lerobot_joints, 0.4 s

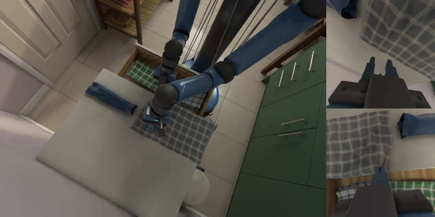R joints -10 -3 134 -3 -99 4, 478 -157 828, 53 4 -84, 8 -100 0, 2. L joints -32 46 69 -9 -94 -131, 666 -107 868, 38 -5 -92, -30 94 -18, 30. Torso joints 537. Base. Camera 765 -55 1521, -30 -6 -95, -45 89 8
{"right_j1.pos": -10.3, "right_j2.pos": -2.9, "right_j3.pos": 133.7, "right_j4.pos": -3.4, "right_j5.pos": -98.6, "right_j6.pos": 4.3, "right_grip.pos": 2, "left_j1.pos": -31.9, "left_j2.pos": 45.9, "left_j3.pos": 68.9, "left_j4.pos": -9.2, "left_j5.pos": -93.8, "left_j6.pos": -130.7, "left_grip.pos": 32, "t1.pos": 537.2, "forward.pos": 0.0, "left.pos": 0.0, "turn_left.pos": 0.0}

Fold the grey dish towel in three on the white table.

{"right_j1.pos": -10.2, "right_j2.pos": -2.9, "right_j3.pos": 133.7, "right_j4.pos": -3.4, "right_j5.pos": -98.5, "right_j6.pos": 4.3, "right_grip.pos": 0, "left_j1.pos": -35.0, "left_j2.pos": 51.6, "left_j3.pos": 53.2, "left_j4.pos": -10.0, "left_j5.pos": -85.0, "left_j6.pos": -143.1, "left_grip.pos": 32, "t1.pos": 537.2, "forward.pos": 0.1, "left.pos": 0.0, "turn_left.pos": 0.0}
